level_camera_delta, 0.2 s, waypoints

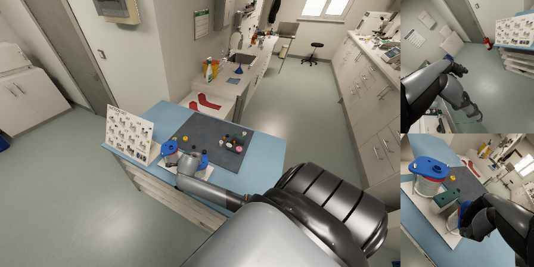R -37 657 409, 1 100 0, 21 -1 98, 23, tips 16 24 124, 25 64 125, 6 64 124, -14 43 56. L -577 225 -126, 0 100 0, 62 0 -79, 96, tips 17 13 122, 29 -106 123, 6 -107 125, -18 -107 121. Base. Head -38 45. Camera 825, 0 71 71, 100 0 0

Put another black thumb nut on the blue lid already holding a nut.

R501500499499448501508t500495500i501506500m500506500r500499502 L501499501500500500500 B500500500 E500500
